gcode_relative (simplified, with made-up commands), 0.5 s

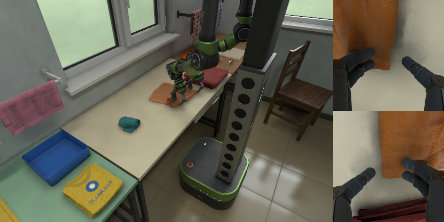R 271 -99 191, 13 0 -99, 99 -1 13, 43, tips 0 -30 145, 12 30 147, -12 30 146. L 294 92 191, 13 -3 -99, -97 23 -13, 44, tips 0 31 146, 12 -30 146, -12 -30 147. Base. Camera -282 1031 979, 46 -64 -62, -82 -57 -3

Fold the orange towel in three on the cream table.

T1 G91 G1 X1.6 Y0.8 Z-19.4 A0.0 B0.0 C0.0 S43.8
T1 M100 (thumb) 0.0 -1.8 0.0
T2 G91 G1 X0.0 Y0.4 Z-19.6 A0.0 B0.1 C0.4 S43.3
